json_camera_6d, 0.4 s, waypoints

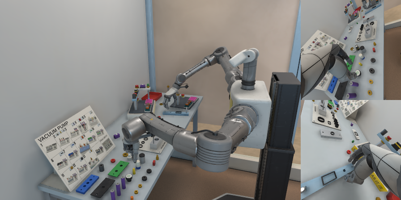R 161 49 1872, 6 93 36, -89 21 -39, 46, tips 14 20 134, 25 82 135, 7 82 135, -11 43 71. L -77 267 1119, 5 93 36, 31 33 -89, 18, tips 15 -27 134, 17 -75 135, 7 -47 80, -11 -44 71. Base. Camera 1583, -5 -93 -36
{"right": {"position": [0.161, 0.049, 1.872], "rotation": [0.441, 0.300, -0.846, -0.895, 0.215, -0.391], "gripper": 0.046, "thumb": [0.014, 0.020, 0.134], "index": [0.025, 0.082, 0.135], "middle": [0.007, 0.082, 0.135], "ring": [-0.011, 0.043, 0.071]}, "left": {"position": [-0.077, 0.267, 1.119], "rotation": [0.951, -0.153, 0.269, 0.306, 0.332, -0.892], "gripper": 0.018, "thumb": [0.015, -0.027, 0.134], "index": [0.017, -0.075, 0.135], "middle": [0.007, -0.047, 0.080], "ring": [-0.011, -0.044, 0.071]}, "base": [0.000, 0.000, 0.000]}

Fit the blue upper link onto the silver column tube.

{"right": {"position": [0.160, 0.049, 1.869], "rotation": [-0.061, 0.365, -0.929, -0.997, 0.027, 0.076], "gripper": 0.046, "thumb": [0.013, 0.020, 0.134], "index": [0.025, 0.082, 0.135], "middle": [0.007, 0.082, 0.136], "ring": [-0.011, 0.043, 0.072]}, "left": {"position": [-0.077, 0.268, 1.118], "rotation": [0.951, -0.153, 0.269, 0.306, 0.333, -0.892], "gripper": 0.018, "thumb": [0.015, -0.027, 0.134], "index": [0.017, -0.075, 0.136], "middle": [0.007, -0.047, 0.080], "ring": [-0.011, -0.044, 0.071]}, "base": [0.000, 0.000, 0.000]}
